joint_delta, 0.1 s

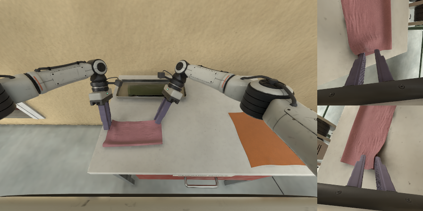R joints 73 8 -92 43 124 -88 -64, 450 6 831, -54 44 -72, 84 19 -51, 23. L joints 77 32 -96 64 106 -101 -54, 421 237 828, -56 -5 -82, -82 -5 57, 23. Torso joints 369. Base. Head 0 52. Camera 145 0 1331, 62 0 -79, 0 -100 0

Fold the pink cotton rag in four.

R537509468522509512508500 L528501487502504513497503 E500501
